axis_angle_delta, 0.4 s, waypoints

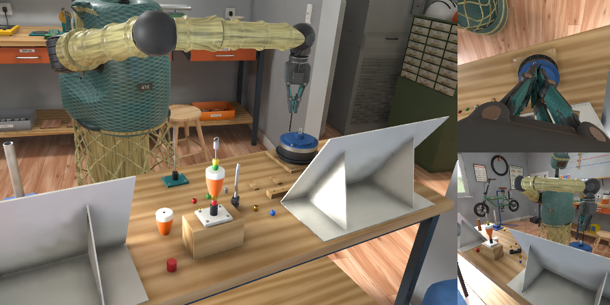R 615 355 182, 0 0 -100, 63 77 0, 3. Camera 1502 -578 613, -72 54 -44, 58 81 5

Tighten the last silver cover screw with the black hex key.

position: -0.7 -0.5 0.0; rotation: 0.00 0.00 -1.00 47.5; gripper: 0.0
